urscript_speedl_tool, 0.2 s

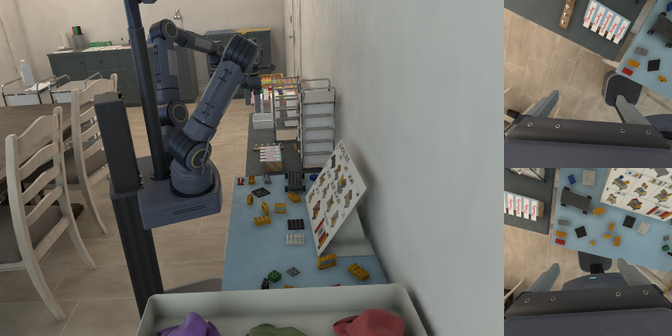R -29 460 1571, 0 100 0, 32 0 -95, 110. L -193 510 1967, 0 100 0, 32 0 -95, 110. Base. Camera 883, -3 42 91, 100 7 0

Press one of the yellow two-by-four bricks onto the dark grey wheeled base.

speedl(in_tool([0.000, 0.000, 0.000, 0.00, 0.00, 0.00]), a=5) # right
rq_move(0) # right
speedl(in_tool([0.000, 0.000, 0.000, 0.00, 0.00, 0.00]), a=5) # left
rq_move(0) # left
set_base([0.000, 0.000, 0.00])
